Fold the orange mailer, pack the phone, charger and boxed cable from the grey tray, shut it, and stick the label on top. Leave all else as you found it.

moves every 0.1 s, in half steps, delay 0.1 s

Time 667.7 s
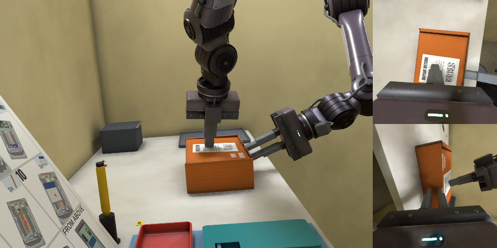C511 R530558451407537500463407500014e607475495 L510552454490592538599509504000e524448364

L549506498
L536506498
L524506499
hold
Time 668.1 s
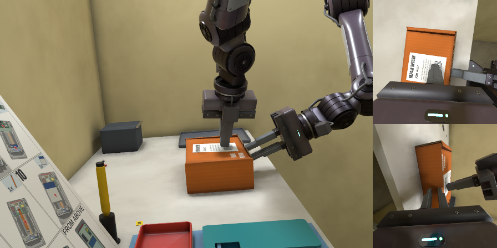C511 R530558451407537500463407500014e607475496 L518552454490592538599509504000e525449362

hold
hold
R520484502 L509476495e489484495
R541466511500500498507 L508448485498500498512
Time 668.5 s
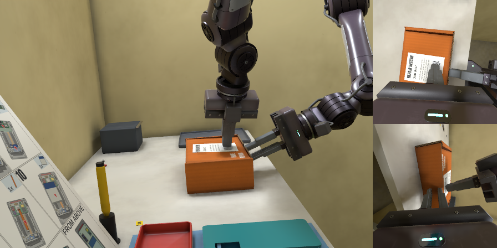C511 R531558452407537500463407500014e607475496 L520552454491592538600509503000e525450362

R540458539 L500440454
R524456569500500500516e501458571 L500450417500500500524
R510456586e491452575 L497462395
R501458591500500502522 L495472391500500500531
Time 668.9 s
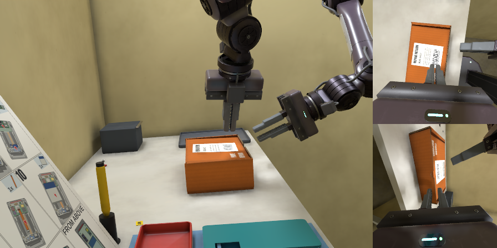C511 R537549463408538500462408500014e610468507 L520540441491592537600508503010e520443351

R500462587 L496478397e505466406
R501468577502500500526 L499480407500500500508e510466417
R500474563 L501482426e512470431
R500480546 L501486444e512476449
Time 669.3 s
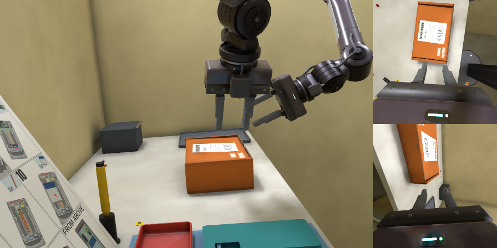C511 R537541482408538500462408499040e607456522 L519536420491592537600509504040e521435329

R503488525 L502494468
R501496506
hold
hold
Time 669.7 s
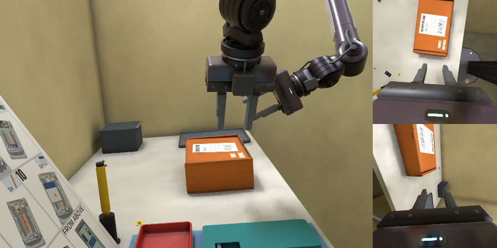C511 R537539486408538500462408499040e606451525 L519534414491592537600508504040e523432322

hold
hold
hold
hold
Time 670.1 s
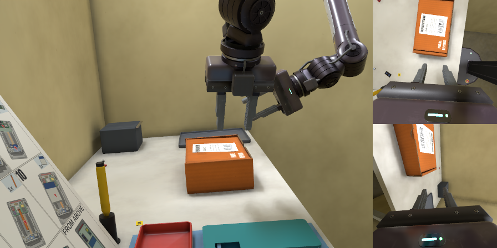C511 R536539486407538500462407499040e606451525 L519535414491592537600508504040e523432322

hold
hold
hold
hold
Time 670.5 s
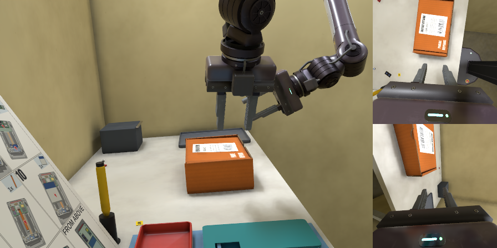C511 R537539486408538500462408499040e606451525 L519535414491592537600508504040e523432322

done
